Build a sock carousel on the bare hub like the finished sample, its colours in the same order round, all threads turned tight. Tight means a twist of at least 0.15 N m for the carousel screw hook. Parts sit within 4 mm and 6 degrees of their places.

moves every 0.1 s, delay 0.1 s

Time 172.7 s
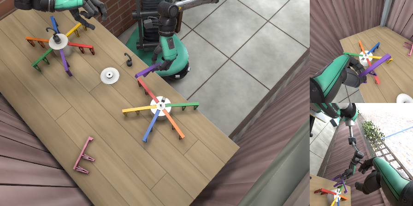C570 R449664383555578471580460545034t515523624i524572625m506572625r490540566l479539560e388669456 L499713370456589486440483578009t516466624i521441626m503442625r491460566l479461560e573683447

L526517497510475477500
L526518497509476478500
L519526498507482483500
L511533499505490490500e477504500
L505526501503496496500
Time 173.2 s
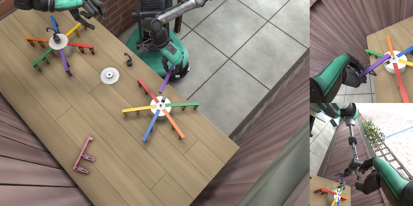C570 R449664383555578471580460545034t515523624i524572625m506572625r490540566l479539560e388669456 L513723367497599489411502546009t516466624i521441626m503442625r491460566l479461560e556679442

hold
hold
hold
L500503498502502500500
L500506496503504499500
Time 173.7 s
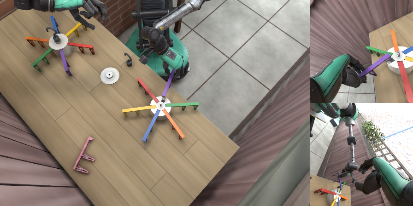C570 R449664383555578471580460545034t515523624i524572625m506572625r490540566l479539560e388669456 L515730368500600491410504543009t516466624i521441626m503442625r491460566l479461560e553680442

L500507495504505499500
L500506496504505500500
L500503498502504500500
L500501499
hold
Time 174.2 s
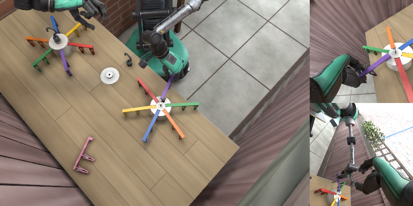C570 R449664383555578471580460545034t515523624i524572625m506572625r490540566l479539560e388669456 L515733366501600497413502549009t516466624i521441626m503442625r491460566l479461560e551680442

hold
hold
L501500500500499500500
L502502499
L502504498
L502507498
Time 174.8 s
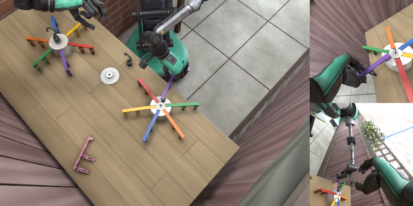C570 R449664383555578471580460545034t515523624i524572625m506572625r490540566l479539560e388669456 L515734365501600497413502549009t516466624i521441626m503442625r491460566l479461560e551680442

L502508498
L502509499
L500509501
L499508501
L499507500
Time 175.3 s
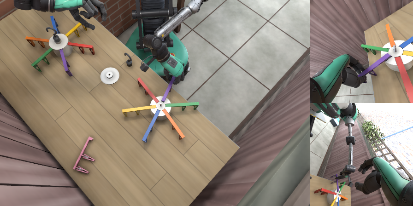C570 R449664383555578471580460545034t515523624i524572625m506572625r490540566l479539560e388669456 L516738365501600497413502549009t516466624i521441626m503442625r491460566l479461560e550682443

L500504500
hold
hold
Lt499499500i500501500m501500500
Lm501500500
Lt500501500i500499500m500499500
